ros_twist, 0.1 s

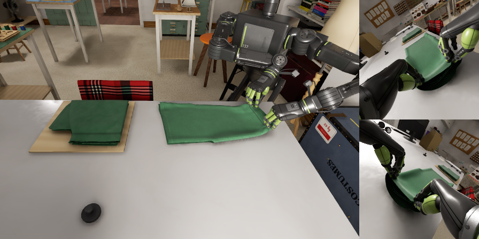R 376 195 56, 25 11 -96, 95 -23 23, 1, tips 15 40 124, 22 52 126, 4 60 123, -12 58 120, -27 52 109. L 447 295 55, 0 -28 -96, -67 71 -20, 0, tips 11 -48 124, 22 -53 126, 4 -60 125, -12 -58 120, -27 -51 110. Base. Camera 1202 419 618, -58 -49 -66, -67 75 3

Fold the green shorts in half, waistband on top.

right_twist: {linear: {x: 0.005, y: -0.006, z: 0.062}, angular: {x: 0.02, y: 0.02, z: 0.01}}
right_gripper: {position: 0.000}
right_thumb: {thumb_x: 0.000, thumb_y: 0.000, thumb_z: 0.000}
right_index: {index_x: 0.000, index_y: 0.000, index_z: 0.000}
right_middle: {middle_x: 0.000, middle_y: 0.000, middle_z: 0.000}
right_ring: {ring_x: 0.000, ring_y: 0.000, ring_z: 0.000}
right_little: {little_x: 0.000, little_y: 0.000, little_z: 0.000}
left_twist: {linear: {x: 0.008, y: -0.001, z: 0.060}, angular: {x: 0.00, y: 0.00, z: 0.00}}
left_gripper: {position: 0.000}
left_thumb: {thumb_x: 0.000, thumb_y: 0.000, thumb_z: 0.000}
left_index: {index_x: 0.000, index_y: 0.000, index_z: 0.000}
left_middle: {middle_x: 0.000, middle_y: 0.000, middle_z: 0.000}
left_ring: {ring_x: 0.000, ring_y: 0.000, ring_z: 0.000}
left_little: {little_x: 0.000, little_y: 0.000, little_z: 0.000}
cmd_vel: {linear: {x: 0.000, y: 0.000}, angular: {z: 0.00}}
